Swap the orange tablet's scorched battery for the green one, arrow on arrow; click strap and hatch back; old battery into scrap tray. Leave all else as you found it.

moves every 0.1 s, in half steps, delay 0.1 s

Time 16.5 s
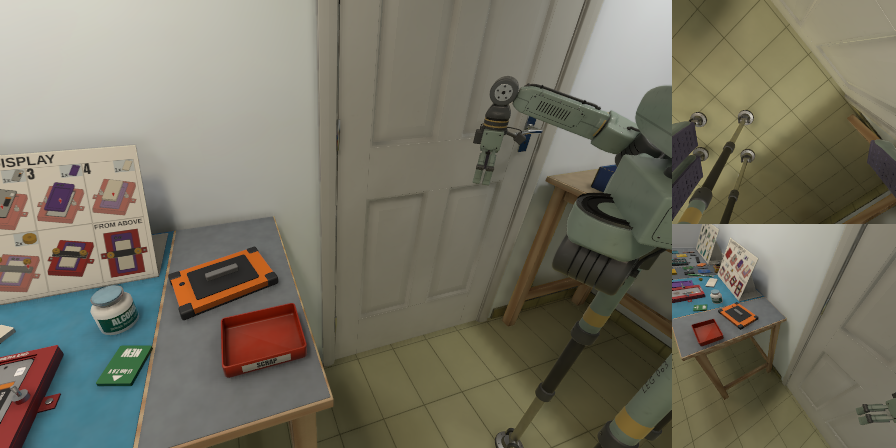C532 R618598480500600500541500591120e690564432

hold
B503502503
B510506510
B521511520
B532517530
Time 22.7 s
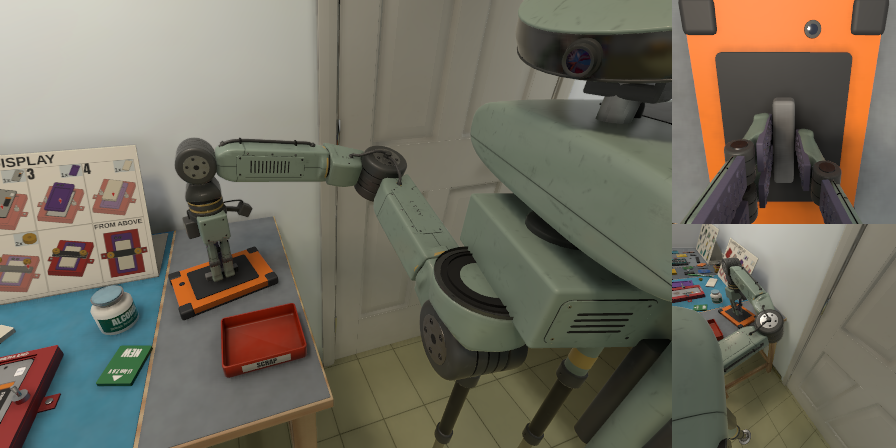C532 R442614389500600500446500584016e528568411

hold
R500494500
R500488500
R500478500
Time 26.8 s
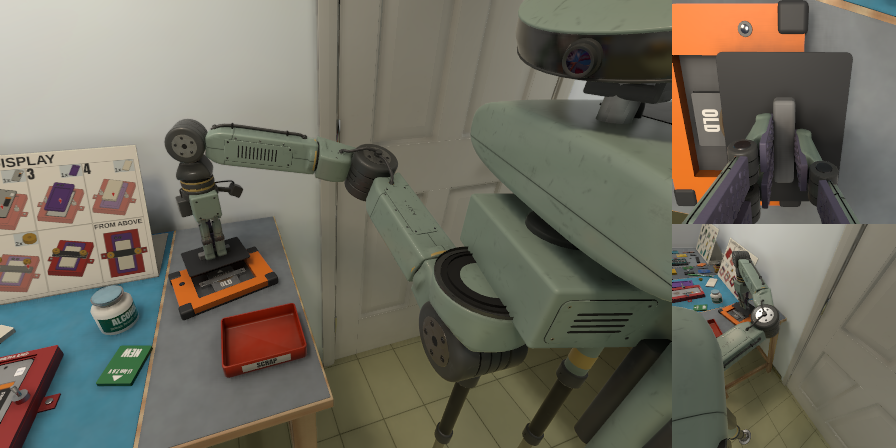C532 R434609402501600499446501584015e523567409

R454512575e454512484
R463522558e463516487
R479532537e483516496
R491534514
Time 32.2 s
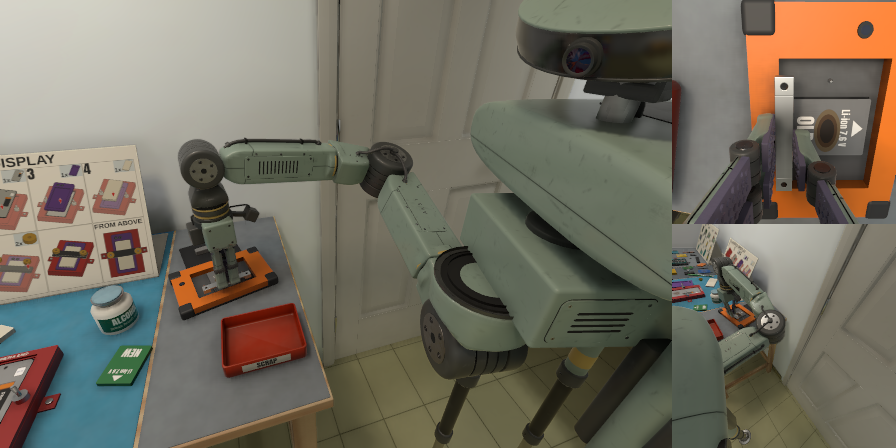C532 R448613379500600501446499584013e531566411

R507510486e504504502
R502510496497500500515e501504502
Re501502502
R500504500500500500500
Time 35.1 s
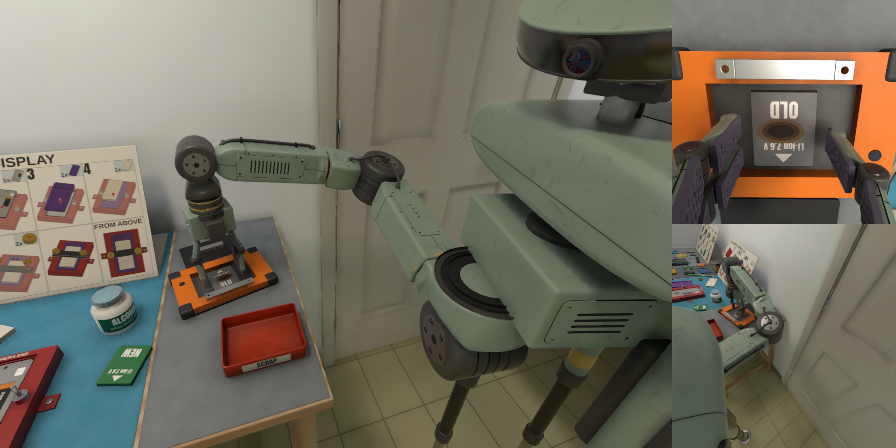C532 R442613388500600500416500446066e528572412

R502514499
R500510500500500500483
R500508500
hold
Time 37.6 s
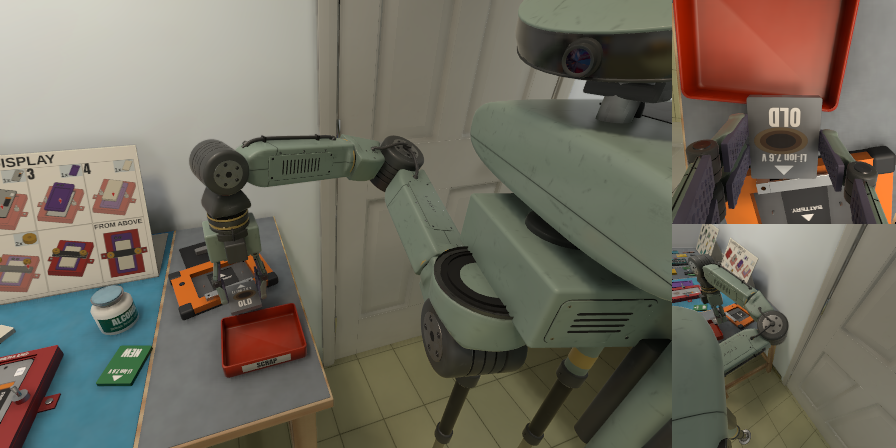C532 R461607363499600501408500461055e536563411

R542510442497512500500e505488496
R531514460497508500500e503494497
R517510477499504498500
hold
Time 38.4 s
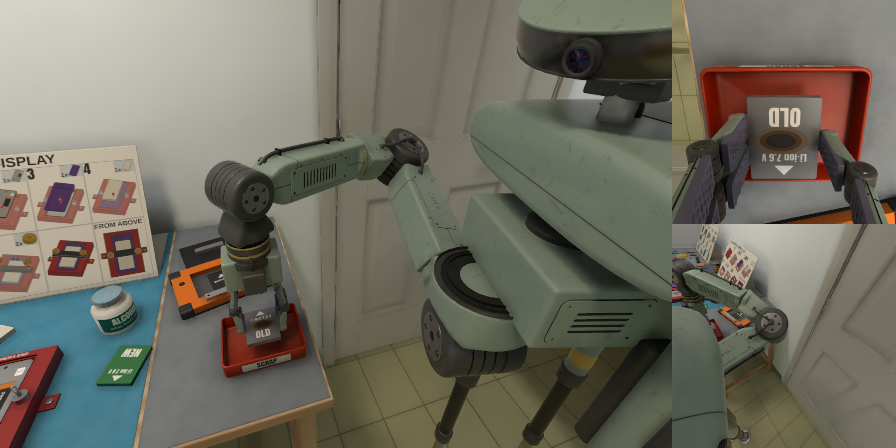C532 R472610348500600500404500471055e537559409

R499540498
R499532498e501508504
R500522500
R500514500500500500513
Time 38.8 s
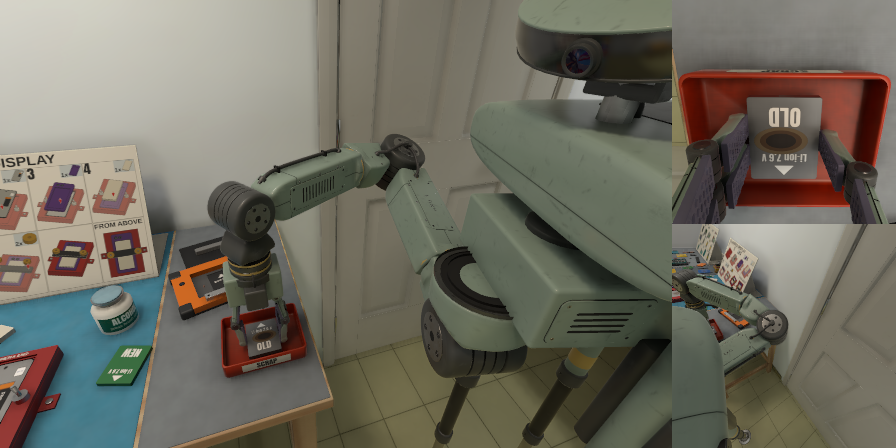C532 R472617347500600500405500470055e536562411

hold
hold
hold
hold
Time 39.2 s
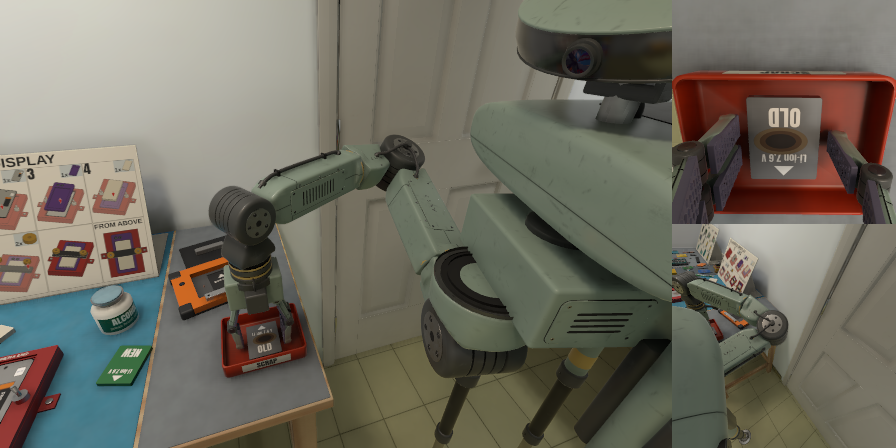C532 R472619347500600500405500470068e536563411

hold
R500480500
R494460500
R469452495500504500500
R439454487500510500500e440488480
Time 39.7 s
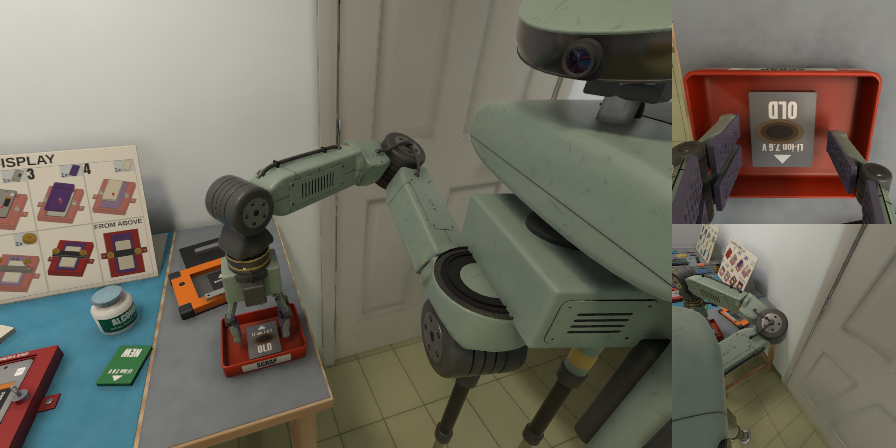C532 R471613347500600500405500470068e536561410

R412470478500514500500e412502476
R400486476500516500500e406500468
R395496477500518500500e413494461
R392498477501518502500e419490456
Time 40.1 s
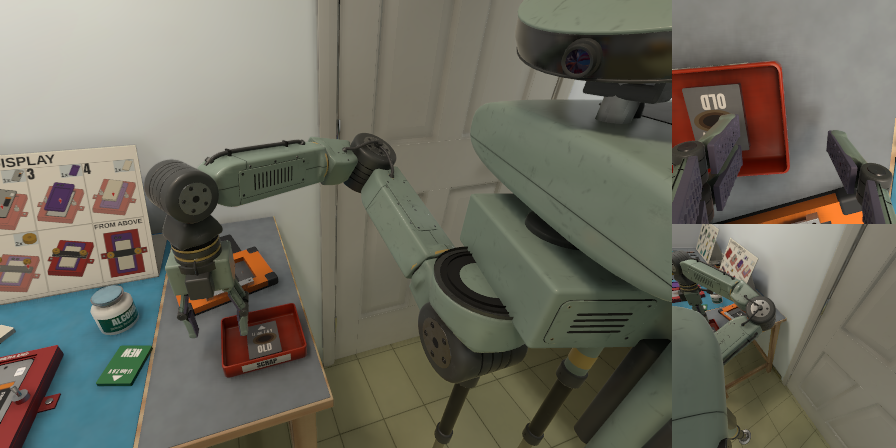C532 R456608344501600500402501478068e520560405

R394502478500516503500e421496452
R395502477500516503500e424500449
R398506477500516503500e427504447
R405510479501516502500e433506447
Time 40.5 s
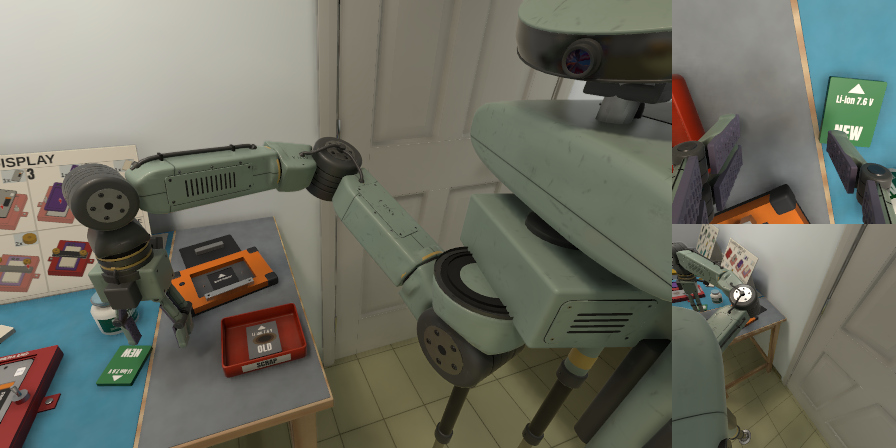C532 R431608338501600500400501492068e503559394

R423516485501512502500
R447520488500508503500
R473516494501504504500
hold
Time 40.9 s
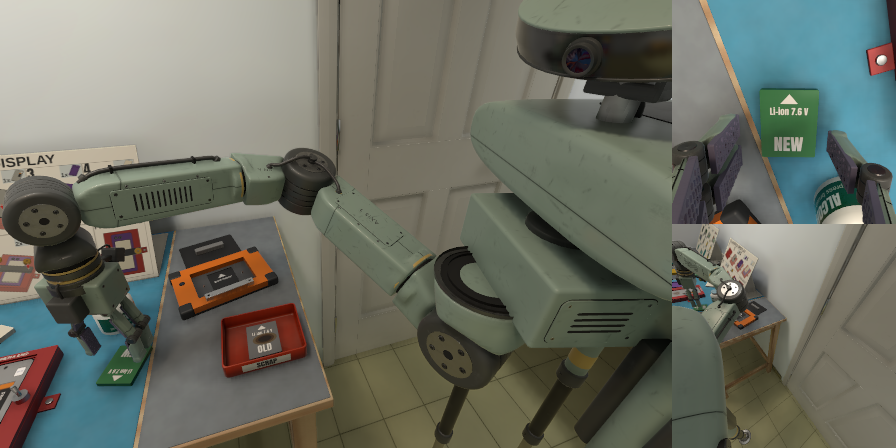C532 R416611335501600500400501500068e491562385

R498500501
hold
R500502503
R501516504
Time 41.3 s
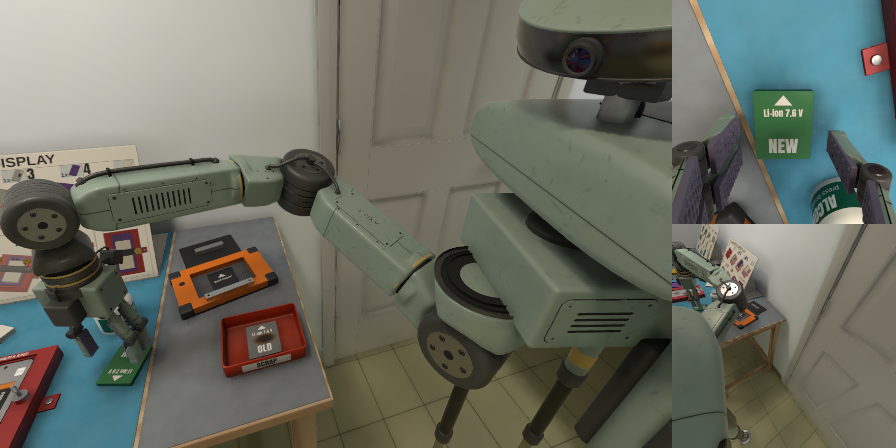C532 R416611335500600501400500500068e490562385

R501530504
R501536504
R501530502e502508506
R500522500
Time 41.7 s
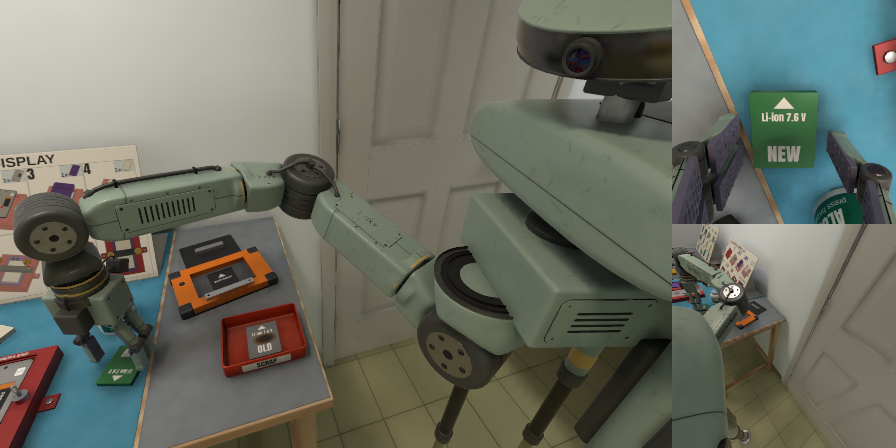C532 R416616336500600500400500500068e491564386

R500514500500500500476
R500508500
R500504500
hold
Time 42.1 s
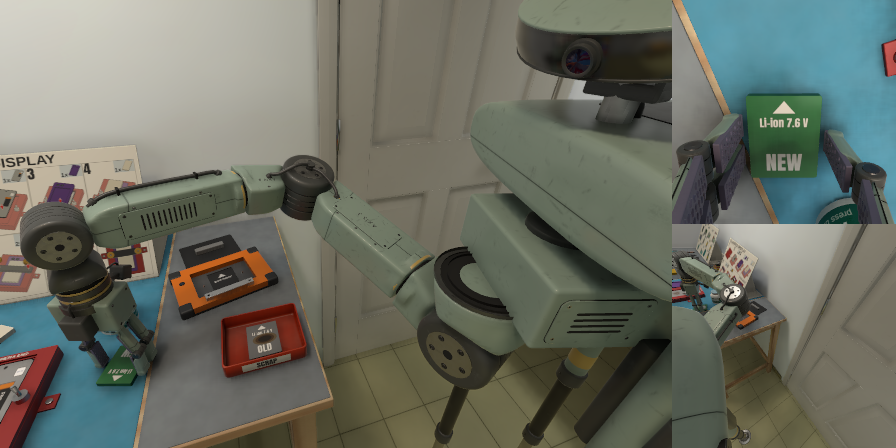C532 R416620336500600500400500500059e491565387

hold
hold
hold
R500482500
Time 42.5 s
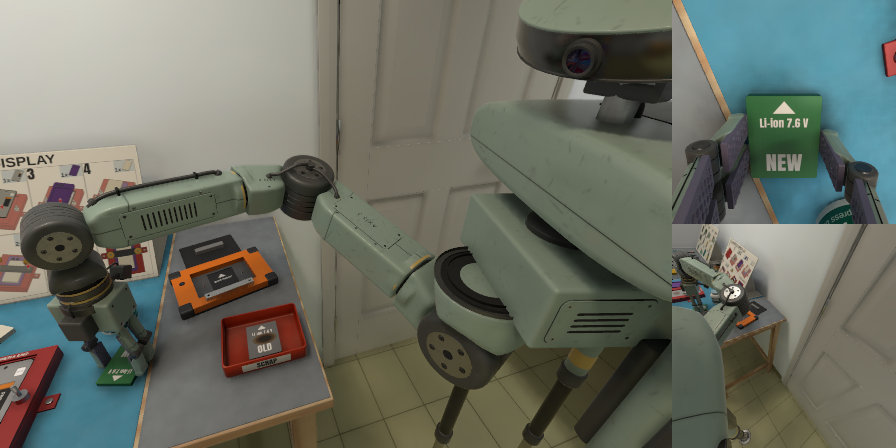C532 R416620336500600500400500500055e491565387

R504462505500506500500
R514446517500528500500e520468504
R528444532500550500500
R537460539499566498500e539488530
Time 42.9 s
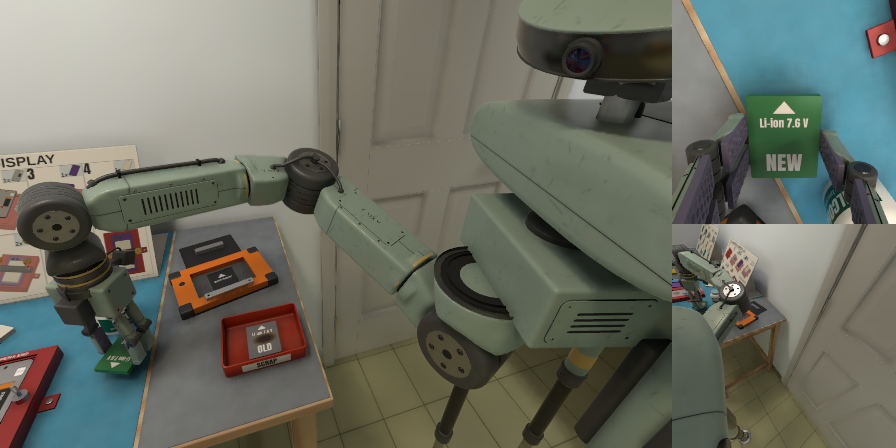C532 R418612338500600500401500513055e492562387

R541480544499574498500e541500535
R538496547499574498500e546492532
R539498548500574500500e545498533
R536498551502576499500e540510534
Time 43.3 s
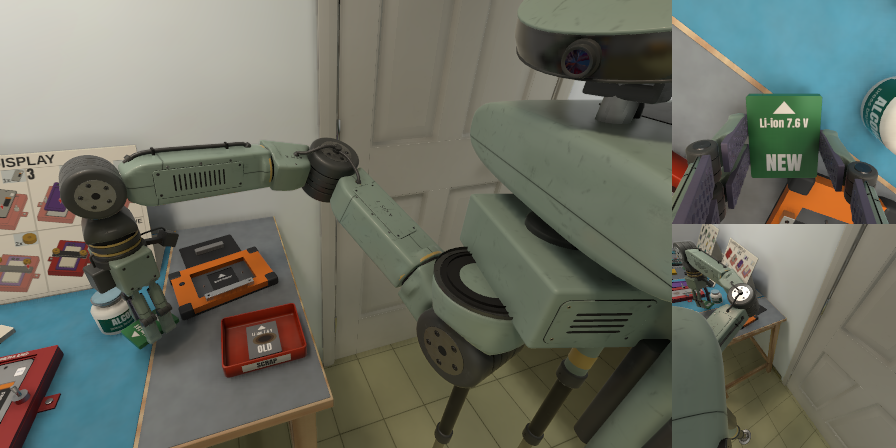C532 R425608346500600500417500556055e502559393

R531500550500576500500e541502528
R526502554499578498500e544490523
R523500554500574500500e543490519
R522498555502574499500e535510522
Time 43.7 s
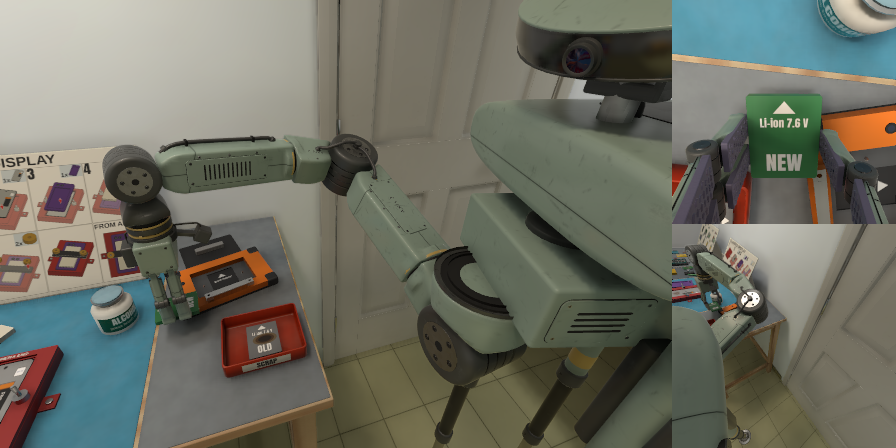C532 R433608359500600500466500594055e511559400

R520500557502576499500
R520500560500576500500
R518500561500576500500
R519500558500576500500
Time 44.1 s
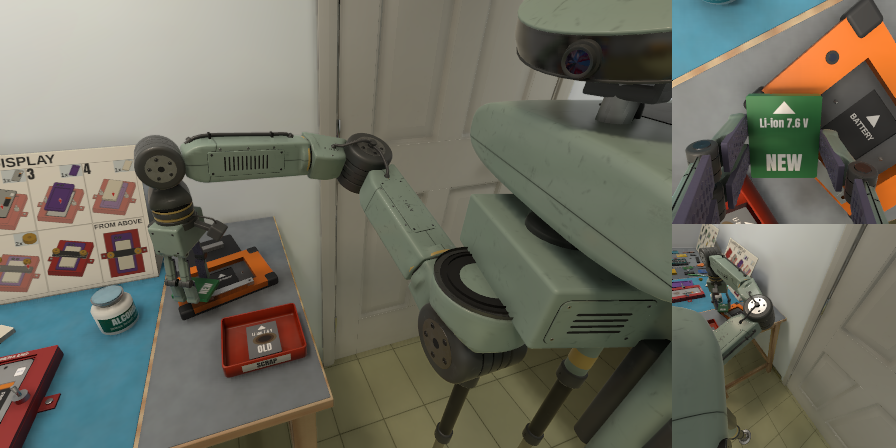C532 R437608371500600500520500598055e519560404

R519500558500576500500e532506515
R517502556500574500500e530512516
R516506555500568500500e528502510
R514514543502556499500e524496506
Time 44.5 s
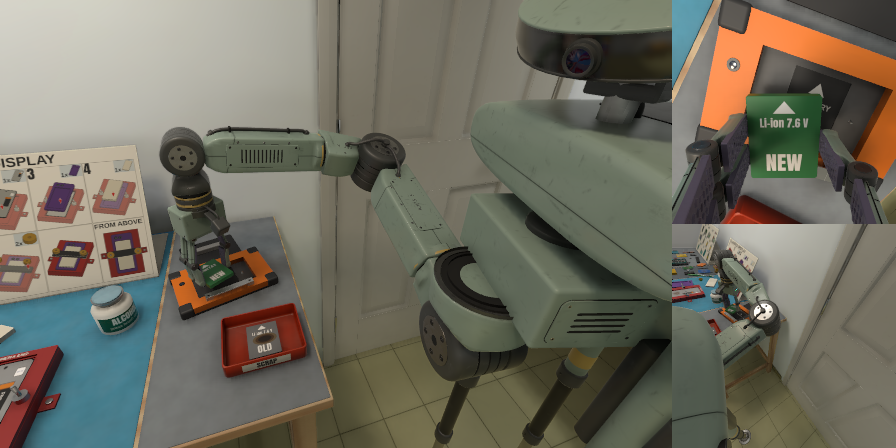C532 R441608383500600500568500573055e526561407

R511520531500542500500e520498504
R506516516500522500500
hold
hold
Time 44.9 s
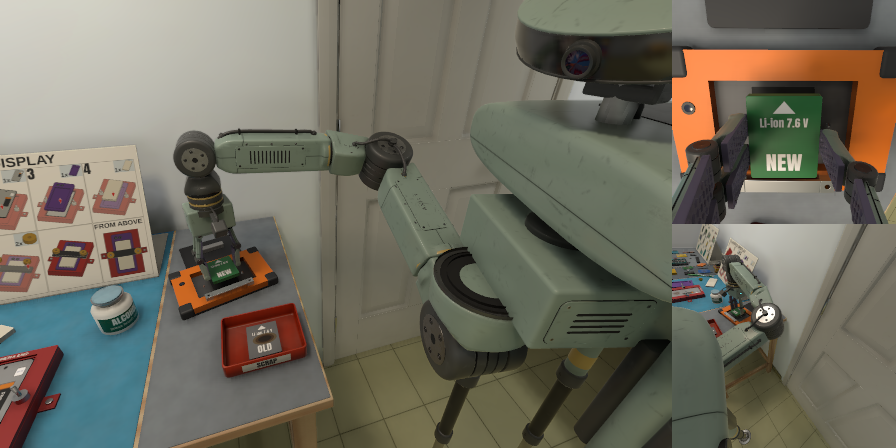C532 R443611389500600500584500554055e530560408

hold
R499512498
R497526497
R499530498
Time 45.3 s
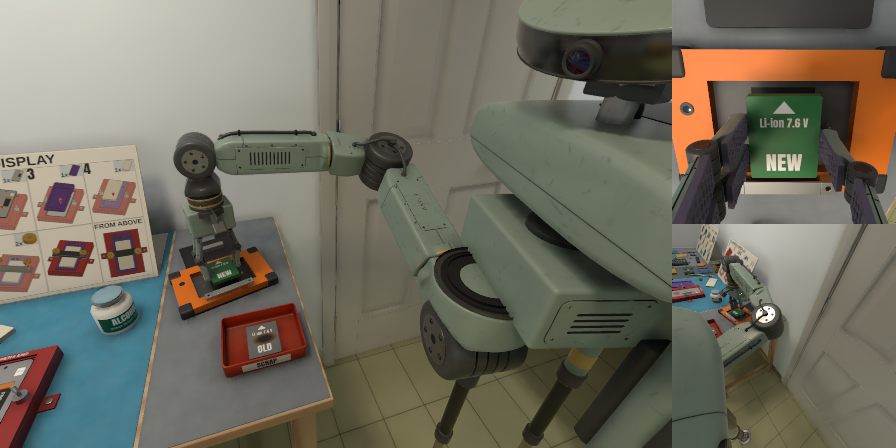C532 R443612389500600500584500554055e530561408

R500522500
R500514500
R500512500
R500512500
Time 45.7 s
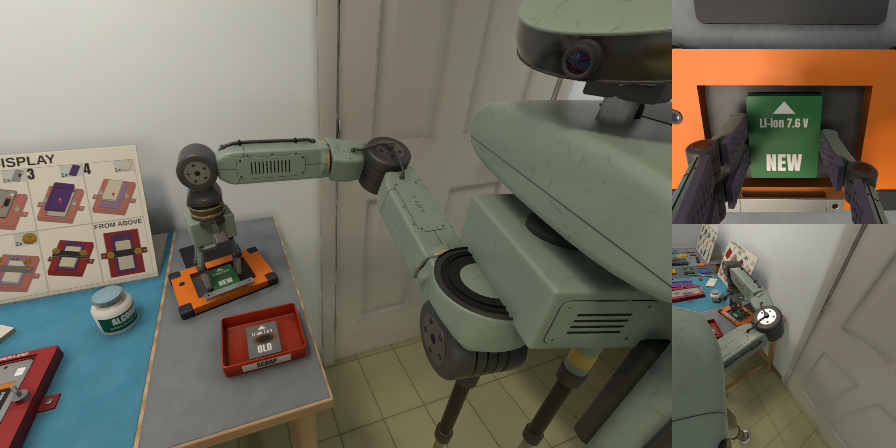C532 R442617388500600500584500554055e530563409

R500514500
R500520500
R500528500
hold
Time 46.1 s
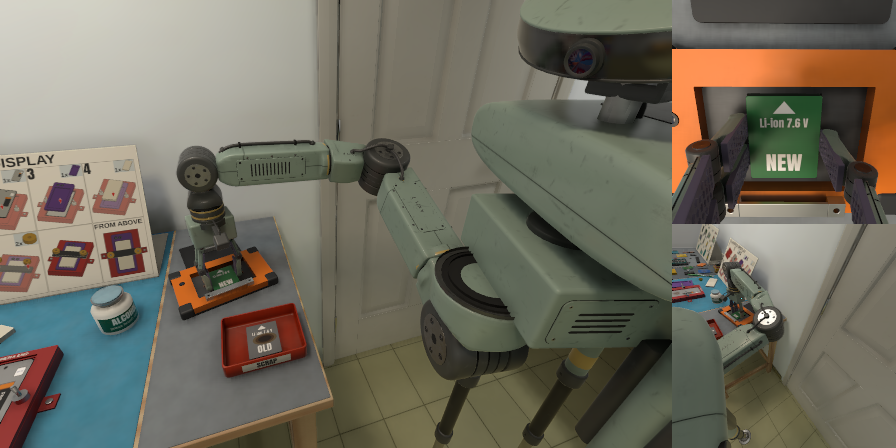C532 R442618388500600500584500554055e529564410

hold
R500518500
R500508500
R500504500e502494499
R500502500
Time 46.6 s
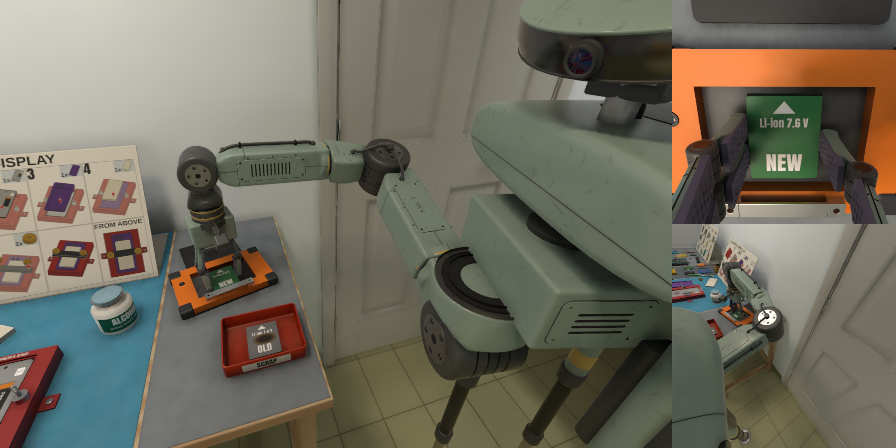C532 R442618388500600500584500554055e530564410

hold
hold
R500502500500500500510
R500502500500500500505
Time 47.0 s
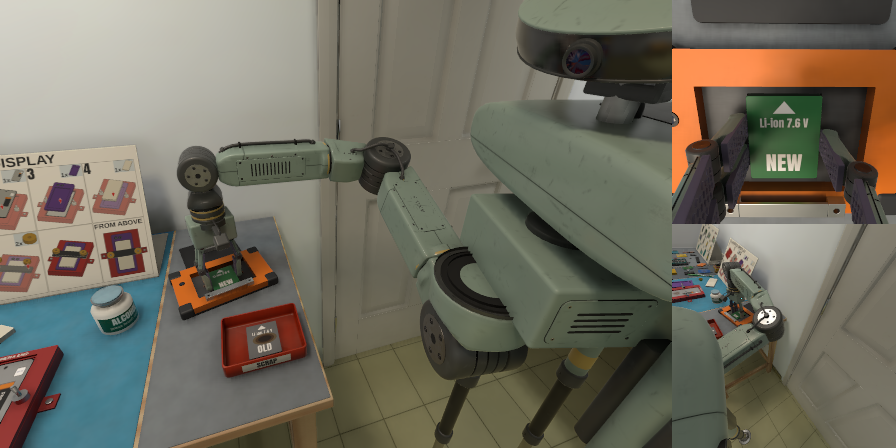C532 R442618388500600500584500554055e530564409

hold
hold
R500490500
R500476500
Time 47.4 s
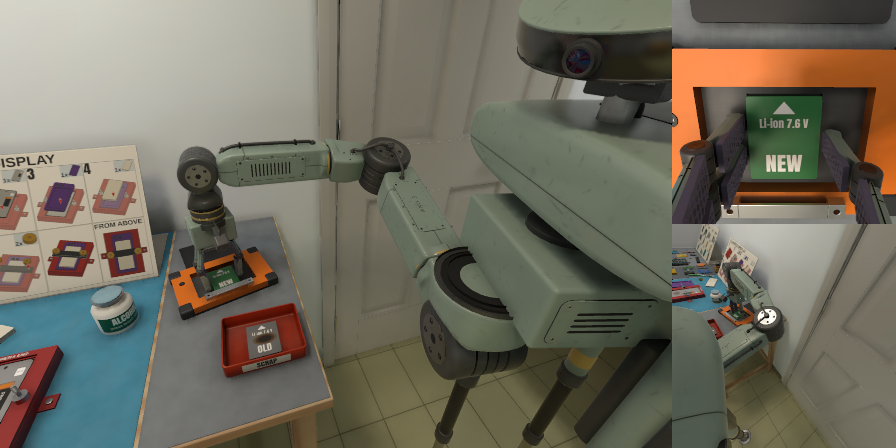C532 R442618388500600500584500554060e530564410

R502464496500490500500
R503460492500470500500
R508466488500452500468e502494499
R511482485500440500500e501502502
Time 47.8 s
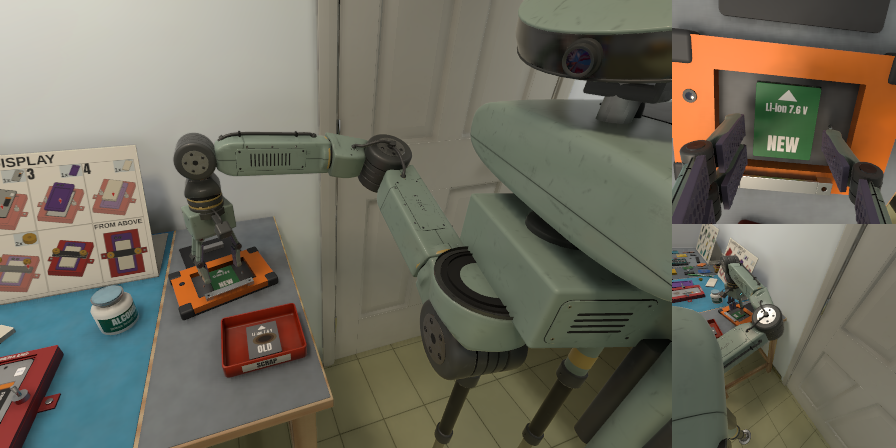C532 R443611387500600500576500565060e530562409

R511492482500434500500e501510504
R511500482500432500500e500518506
R511500482500432500500e500516506
R511500482500432500500e501518507
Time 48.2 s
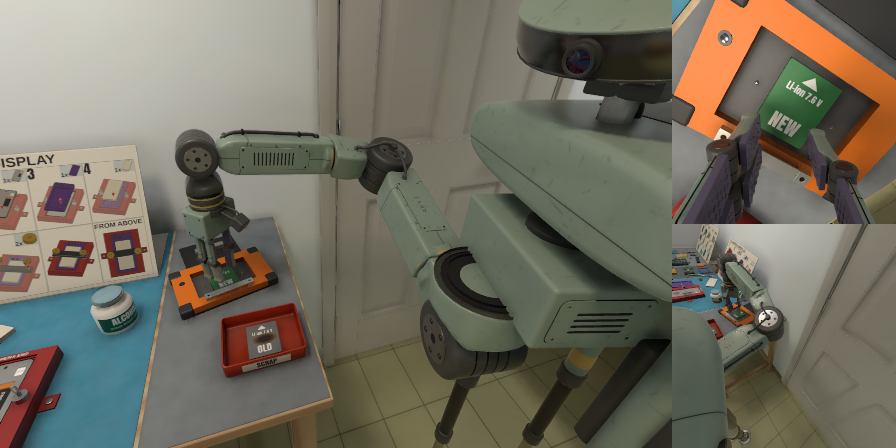C532 R445609384500600500543500590036e530564410

R512500484500432500500e498518507
R511502482499430498500e497518505
R511500482499430498500e498516504
R511500482500434500500
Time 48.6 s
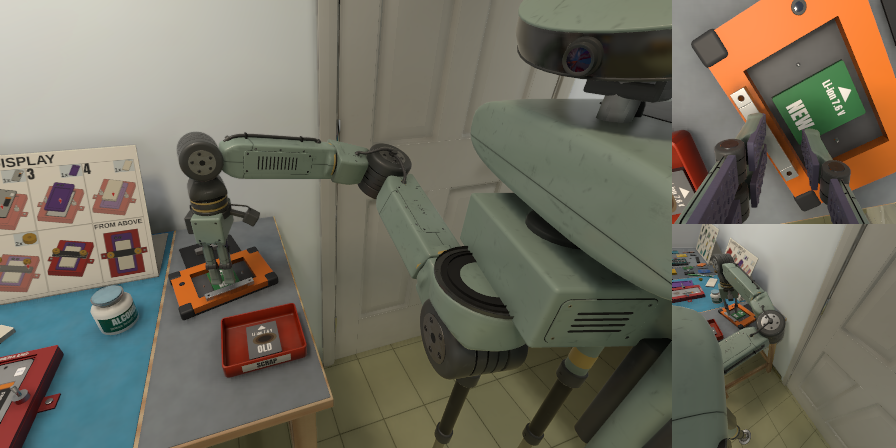C532 R448610380500600500487500599028e530567411

R511500485500440500500
R508500488500450500500e504492499
R505500490500466500500e508472493
R502500496502484499500e506478495
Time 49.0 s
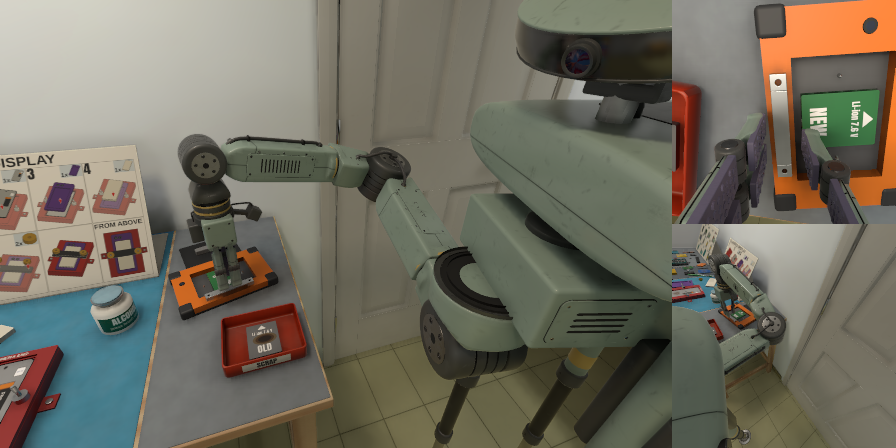C532 R450610377500600500452500588028e531569412

R502500499500496500500
hold
hold
R498514501
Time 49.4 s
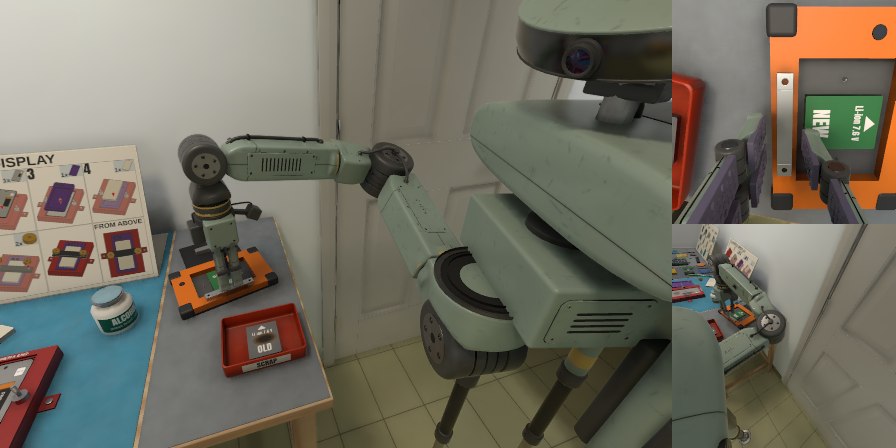C532 R450609377500600500446500584028e532567411

R498526501
R500526500
R500516500500500500472
R500510500
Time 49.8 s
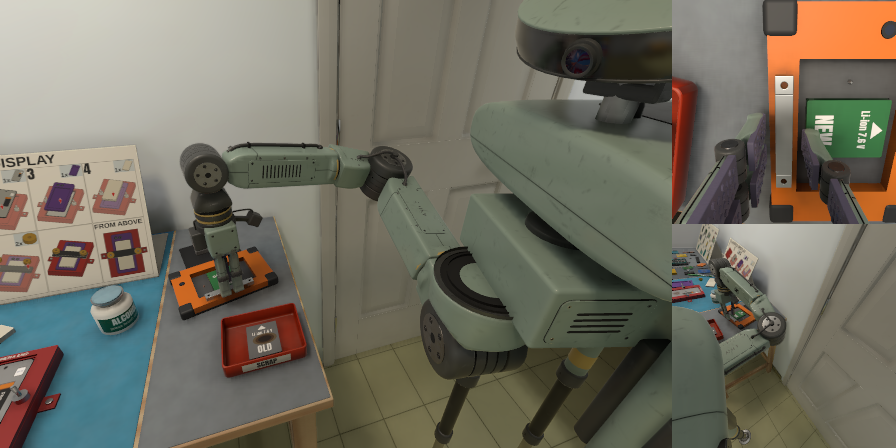C532 R450614377500600500446500584028e531569412

hold
hold
R500500500
hold
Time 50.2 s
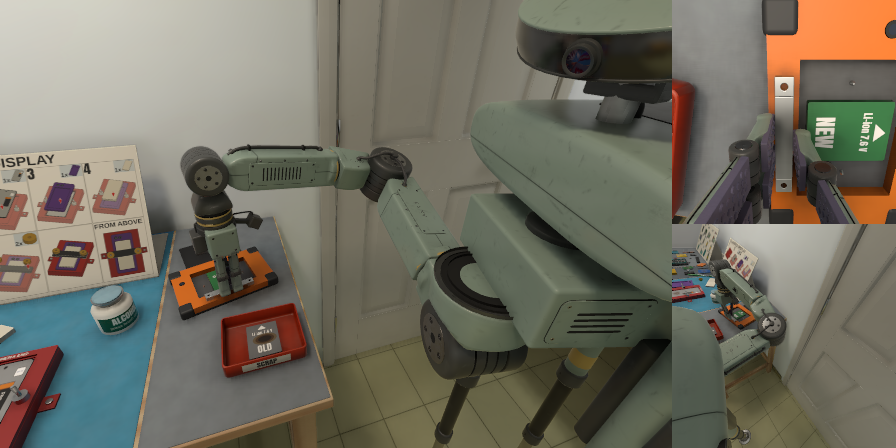C532 R450615377500600500446500584013e531570412

hold
hold
hold
R495490507
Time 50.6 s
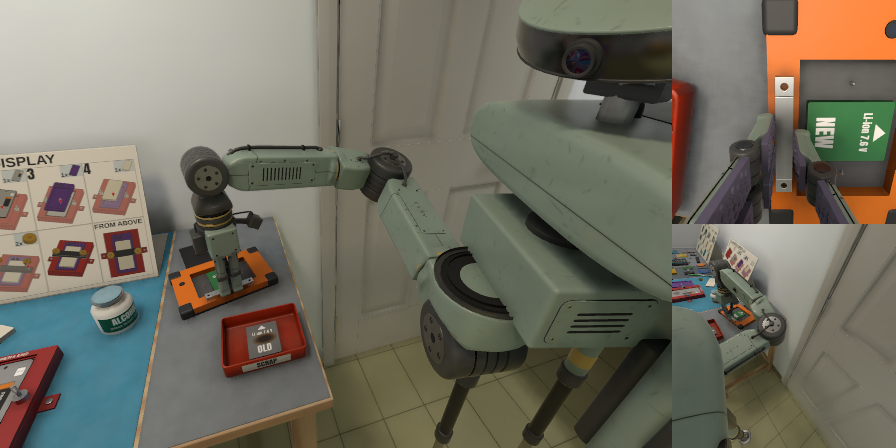C532 R450615377500600500446500584013e531570412

R489482518
R476486537
R468494552e486498496
R471504549e489498496
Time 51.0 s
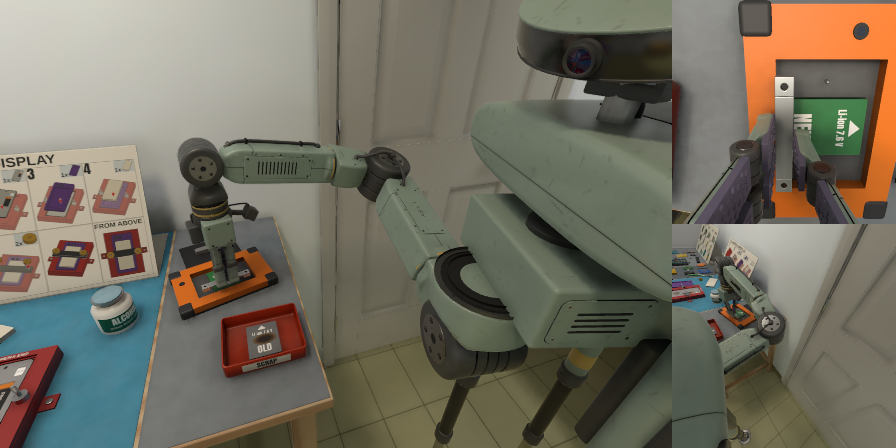C532 R446612382500600500446500584013e530569412

R478506535
R489504518
hold
hold
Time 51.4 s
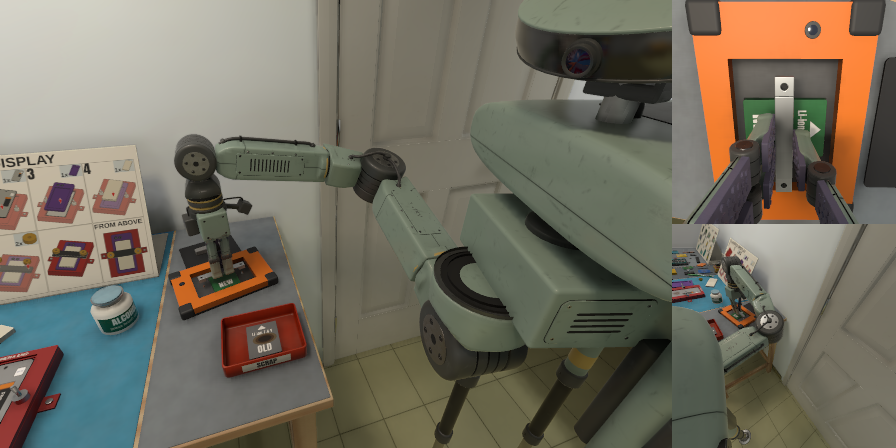C532 R442613388500600500446500584013e528570411

R500500500
R500502500
R500512500
R500522500
R498524501
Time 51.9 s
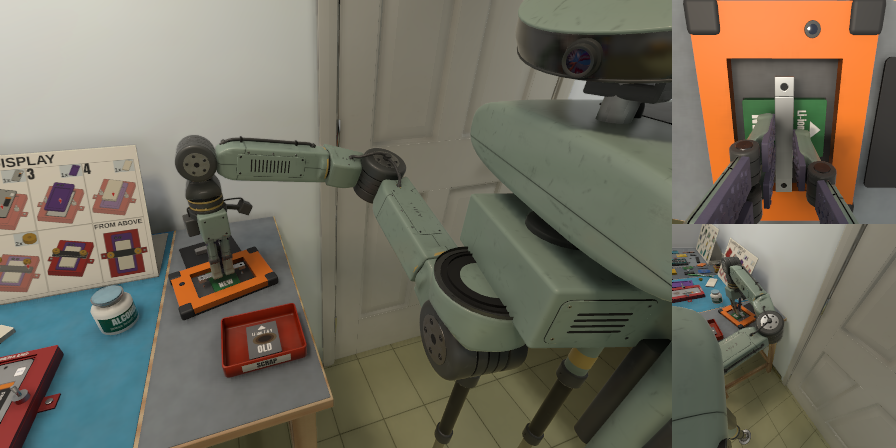C532 R442614388500600500446500584013e528570411

R500518500500500500510
R500508500500500500507
hold
hold
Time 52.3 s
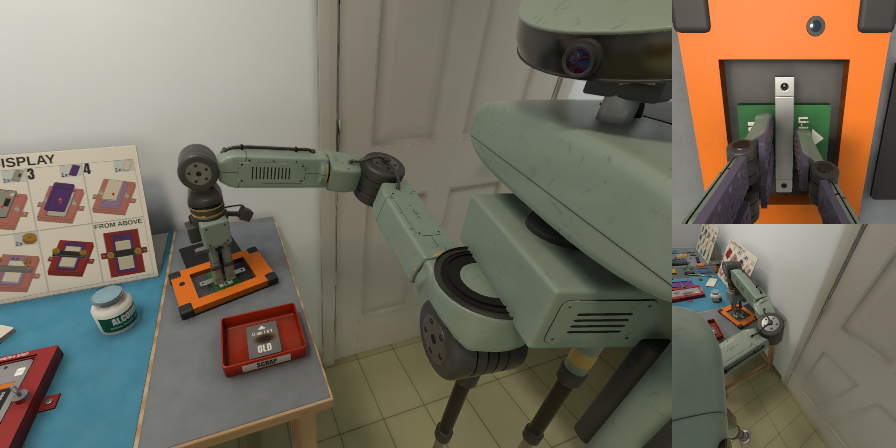C532 R442617389500600500446500584019e528572412

hold
hold
R500494500
R500488500500500500490
R499490498500500500480
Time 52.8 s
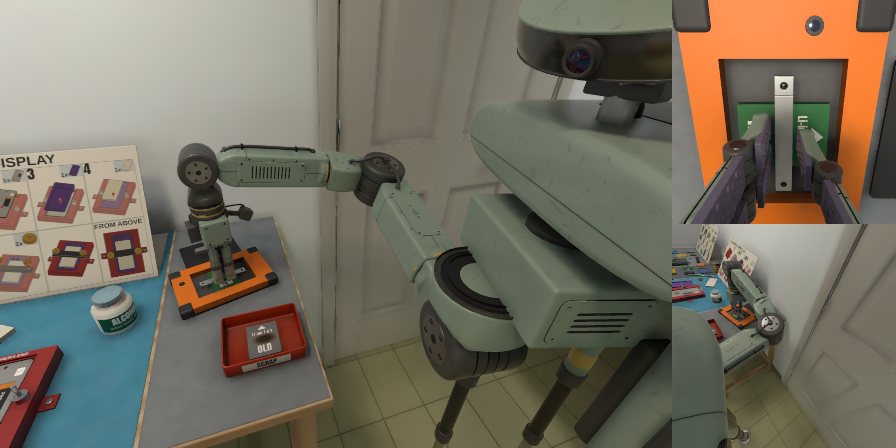C532 R442617389500600500446500584020e528572412

hold
R500500500
hold
hold
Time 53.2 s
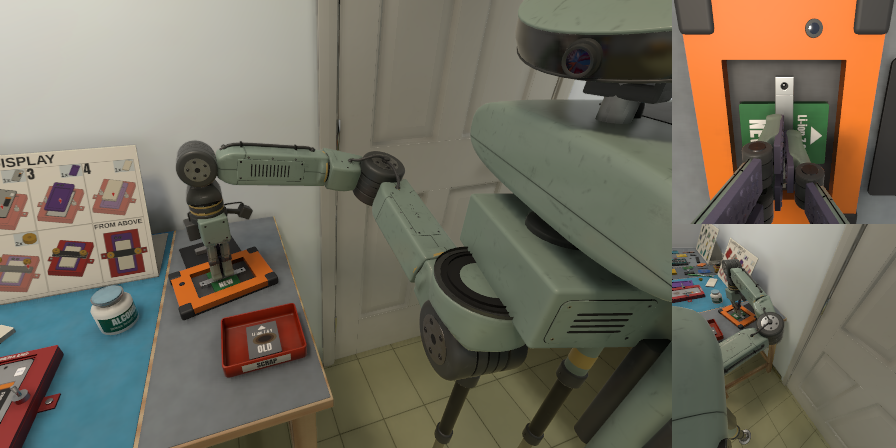C532 R442616389500600500446500584000e528572412

hold
R500508500
R500516500
R500526500
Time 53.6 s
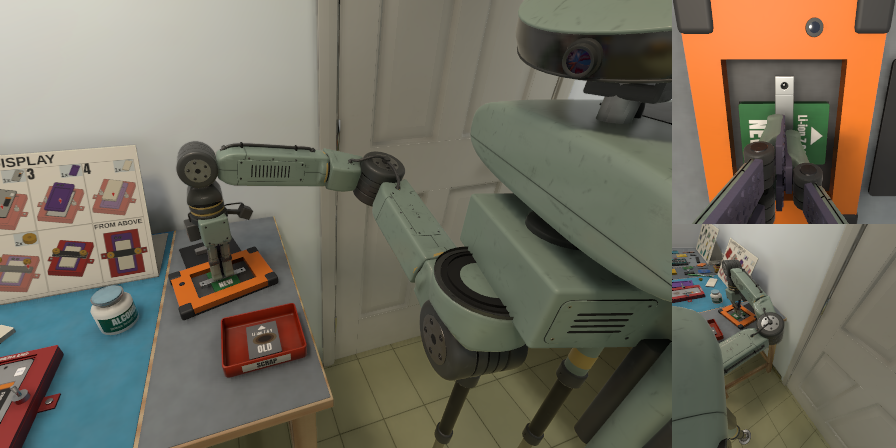C532 R442617389500600500446500584000e528572412

R500532500e503510503
R500534500
hold
hold
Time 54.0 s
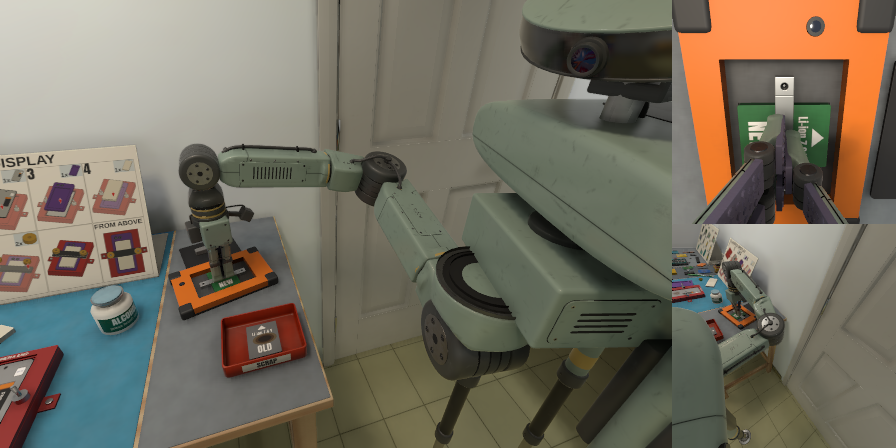C532 R442617389499600500446499584000e528572412

R500512500
R497488505
R485464526
R470448550500500500534e478476487
R457460572e467480484
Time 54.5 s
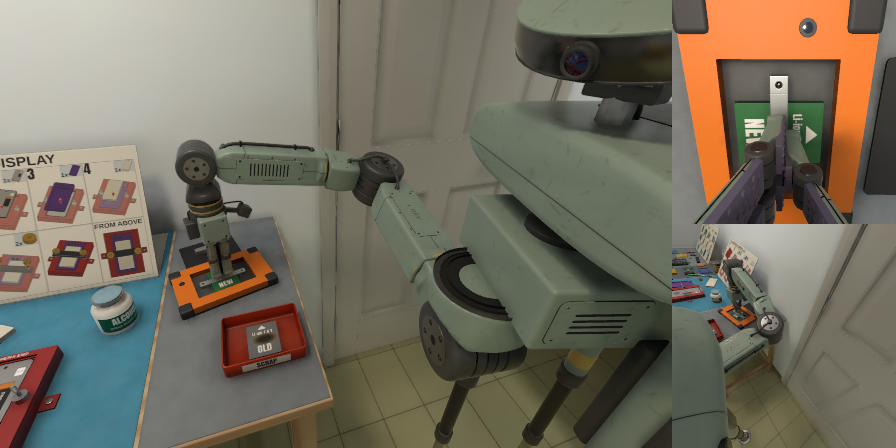C532 R441614391500600500446500584000e527571411

R449482584e459494483
R449498584e456502483
R452504582
R461512565
